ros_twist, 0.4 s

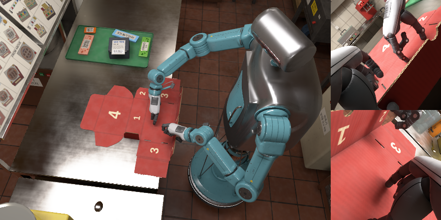R 488 -10 867, 0 0 -100, 2 100 0, 44, tips 15 8 124, 15 89 125, 6 44 73. L 397 117 913, 25 -9 -96, -90 34 -27, 32, tips 14 -15 109, 15 -80 110, 6 -44 74. Base. Camera 407 751 2115, 2 -54 -84, -99 -11 4

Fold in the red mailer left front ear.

right_twist: {linear: {x: 0.000, y: 0.000, z: 0.000}, angular: {x: 0.00, y: 0.00, z: 0.00}}
right_gripper: {position: 0.048}
right_thumb: {thumb_x: 0.000, thumb_y: 0.000, thumb_z: 0.000}
right_index: {index_x: 0.000, index_y: 0.000, index_z: 0.000}
right_middle: {middle_x: 0.000, middle_y: 0.000, middle_z: 0.000}
left_twist: {linear: {x: -0.038, y: 0.019, z: -0.006}, angular: {x: 0.01, y: 0.04, z: -0.12}}
left_gripper: {position: 0.034}
left_thumb: {thumb_x: 0.000, thumb_y: 0.005, thumb_z: 0.001}
left_index: {index_x: 0.000, index_y: 0.000, index_z: 0.000}
left_middle: {middle_x: 0.000, middle_y: 0.000, middle_z: 0.000}
cmd_vel: {linear: {x: 0.000, y: 0.000}, angular: {z: 0.000}}
